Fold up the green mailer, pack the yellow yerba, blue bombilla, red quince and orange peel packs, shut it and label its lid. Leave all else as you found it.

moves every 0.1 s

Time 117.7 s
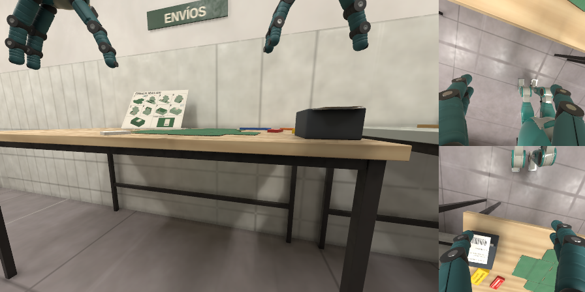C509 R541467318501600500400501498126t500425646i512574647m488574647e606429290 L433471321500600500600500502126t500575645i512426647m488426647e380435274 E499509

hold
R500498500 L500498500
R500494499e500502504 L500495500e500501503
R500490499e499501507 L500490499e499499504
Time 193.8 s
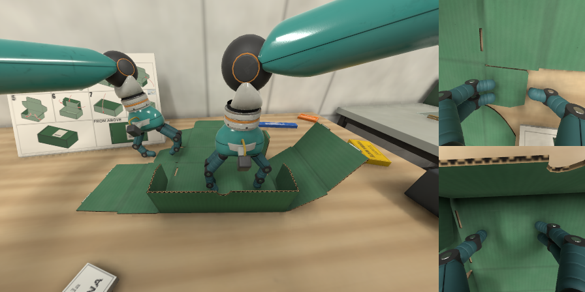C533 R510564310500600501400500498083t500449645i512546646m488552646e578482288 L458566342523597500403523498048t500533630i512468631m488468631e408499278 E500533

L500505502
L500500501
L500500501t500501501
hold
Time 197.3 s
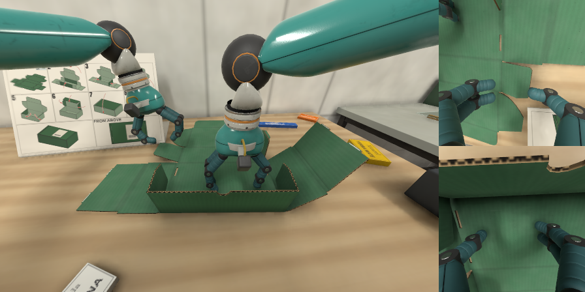C533 R510564310500600501400500498082t500449645i512546646m488552646e578482288 L460555342523597501403523499048t500533630i512468631m488468631e407495279 E500533

L491517501
L496517501
L500518501
L501517502
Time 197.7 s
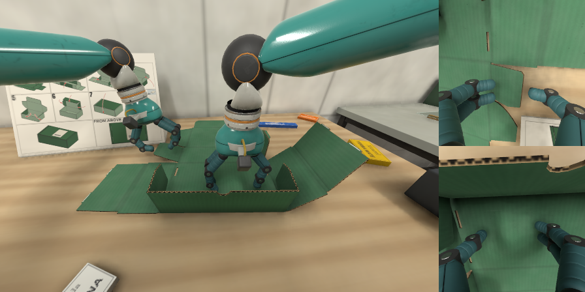C533 R510564310500600501400500498082t500449645i512546646m488552646e578482288 L458562342523597500403523499048t500533630i512468631m488468631e407498278 E500533

L507513502
L519506501
L524497501500500499500
L519487502500500497500
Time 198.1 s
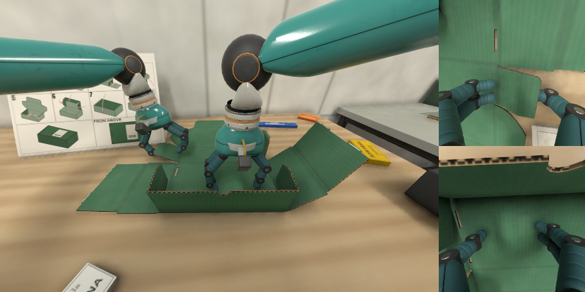C533 R510564310500600501400500498082t500449645i512546646m488552646e578482288 L465564342524597501403524499048t500533630i512468631m488468631e411500279 E500533

L515480502500500496500
L517478502500500495500
L521482502499500496500
L526487502499500497500t500499499
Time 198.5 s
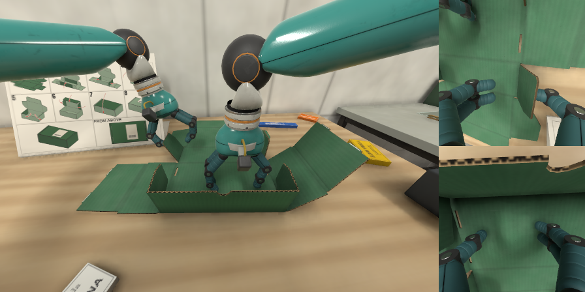C533 R510564310500600501400500498083t500449645i512546646m488552646e578482288 L472555342530596501404530499049t500534630i512468631m488468631e413498280 E500533

L529493502500500498500
L529501502
L528508502
L526514502
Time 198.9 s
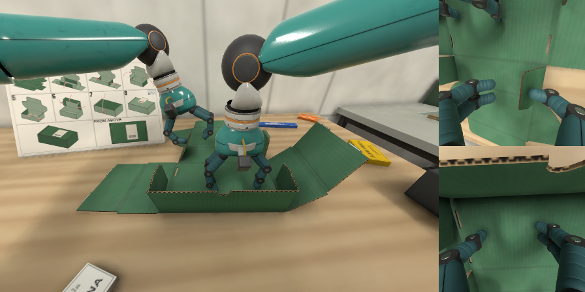C533 R510564310500600501400500498083t500449645i512546646m488552646e578482288 L485554342531595501405531499049t500534629i512468631m488468631e421498283 E500533

L522519501
L517524501t500499500
L511521501
L505511501t500499500
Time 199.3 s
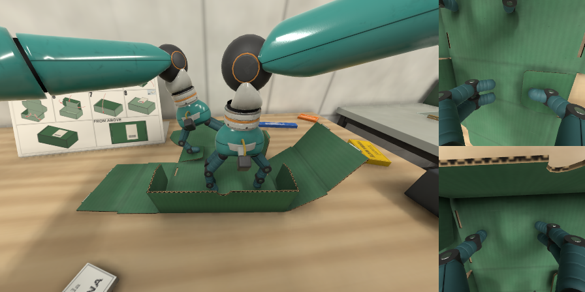C533 R510564310500600501400500498083t500449645i512546646m488552646e578482288 L492562342531595501405531499048t500533629i512468631m488468631e429501283 E500533

hold
hold
L499491502500500501500e497492503
L498471502500500503500e494482507
